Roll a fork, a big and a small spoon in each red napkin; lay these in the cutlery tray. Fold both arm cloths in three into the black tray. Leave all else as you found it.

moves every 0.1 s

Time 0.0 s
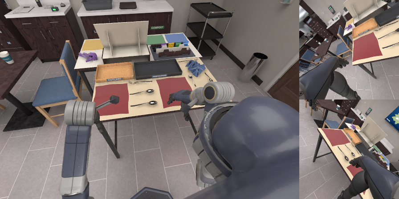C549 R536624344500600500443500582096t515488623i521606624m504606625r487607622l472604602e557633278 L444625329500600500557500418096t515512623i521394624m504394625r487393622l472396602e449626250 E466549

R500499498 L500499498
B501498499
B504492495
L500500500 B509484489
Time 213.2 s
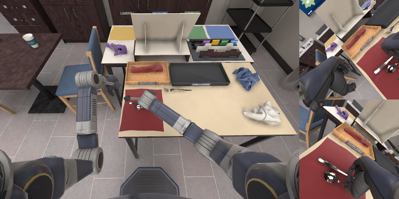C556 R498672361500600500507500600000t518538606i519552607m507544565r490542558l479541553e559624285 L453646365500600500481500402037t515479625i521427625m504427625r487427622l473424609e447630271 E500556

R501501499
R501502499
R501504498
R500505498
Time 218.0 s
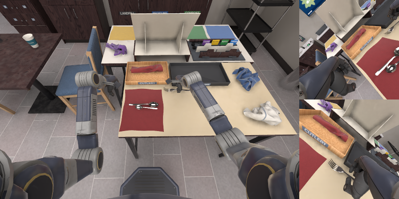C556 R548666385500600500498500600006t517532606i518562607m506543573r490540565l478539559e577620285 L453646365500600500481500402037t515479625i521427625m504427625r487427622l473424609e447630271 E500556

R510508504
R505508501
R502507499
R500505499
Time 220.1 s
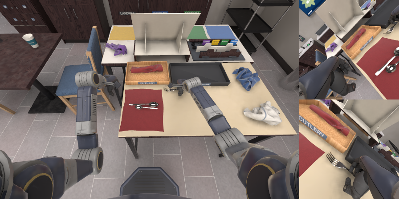C556 R551676386500600500498500600008t517531607i518563608m506543574r490540566l479539559e576620285 L453646365500600500481500402037t515479625i521427625m504427625r487427622l473424609e447630271 E500556

R500501499
R500501499
hold
R500501499
hold
Ri499501501
R500501498
hold
Ri499502501
R500502498
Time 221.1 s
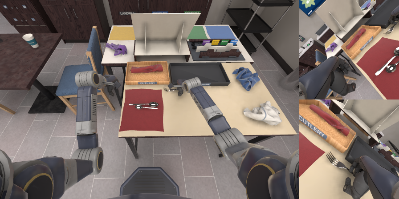C556 R551677386500600500498500600008t517531607i518563607m506543574r490540566l479539559e576621285 L453646365500600500481500402037t515479625i521427625m504427625r487427622l473424609e447630272 E500556

R500502497
R500502496
R500502494
R500502493
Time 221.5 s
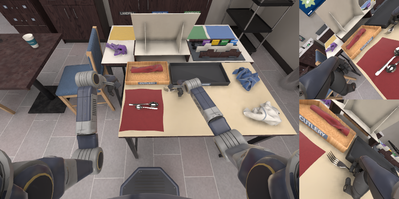C556 R551677385500600501498499600008t517531607i518565608m506543574r490540566l479539559e576621284 L453646365500600500481500402037t515479625i521427625m504427625r487427622l473424609e447630271 E500556

R500502492
R500502491
R500501492i499499501
R501500494i500499501
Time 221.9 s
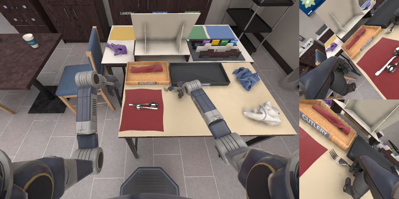C556 R551677383500600500498500600009t517531607i517565608m506543574r490540566l479539559e576623281 L453646365500600500481500402037t515479625i521427625m504427625r487427622l473424609e447630271 E500556

R500500494i500499500
R500499495i500499499
R500499497
R500499498
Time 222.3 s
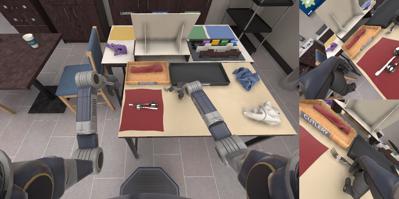C556 R551677381500600500498500600008t517530607i518564608m506543574r490540566l479539559e576623280 L453646365500600500481500402037t515479625i521427625m504427625r487427622l473424609e447630271 E500556

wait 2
R500498499500499500500
R500496500500498500500t500499500i500501500
R500493500500496500500
R499491500500494500500t500498500
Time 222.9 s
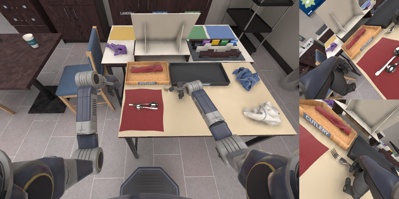C556 R551676381500600500495500600009t517530607i518565608m506543574r490540566l479539559e577623280 L453646365500600500481500402037t515479625i521427625m504427625r487427622l473424609e447630271 E500556

R500491501500492500500
R500493502500489500500t500498500i500501500
R500496504500486500500
R501497506500484500500i500502500
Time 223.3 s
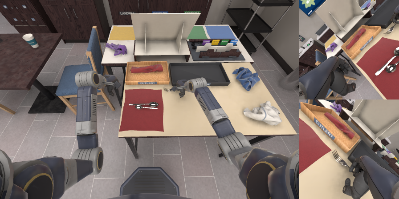C556 R551673383500600500478500598012t517528607i518566608m506543574r490540566l479539559e579621282 L453646365500600500481500402037t515479625i521427625m504427625r487427622l473424609e447630271 E500556

R501498506500483500500t500499500e510488514
R501498506500483500500t500498500e509487515
R501499506500483500500
R500499506500483500500i500502500
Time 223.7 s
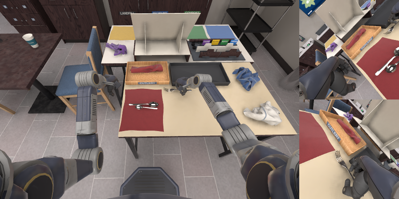C556 R552673385501600499457501590014t517527607i518567608m506543574r490540566l479539559e582616288 L453646365500600500481500402037t515479625i521427625m504427625r487427622l473424609e447630271 E500556

R500498506500482500500
R500498506501482500500t499499500
R501499505501483500500
R501499505500484500500t500499500
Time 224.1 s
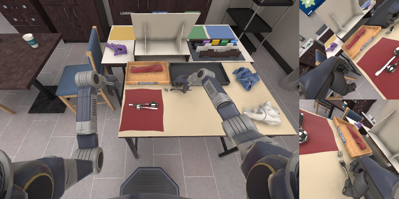C556 R552673389501600500433500574016t517525607i518569608m506543574r490540566l479539559e582610295 L453646365500600500481500402037t515479625i521427625m504427625r487427622l473424609e447630271 E500556

R500500504500487500500t500499500
R499502503500490500500
R500503500500494500500
R500503499
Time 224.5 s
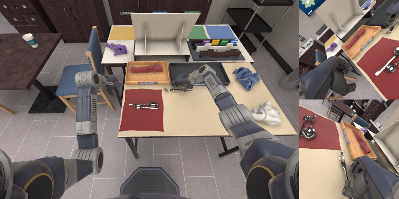C556 R552674391500600500422500563017t517525607i518569608m506543574r490540566l479539559e579605301 L453646365500600500481500402037t515479625i521427625m504427625r487427622l473424609e447630271 E500556

R500503498
R500502498
hold
hold
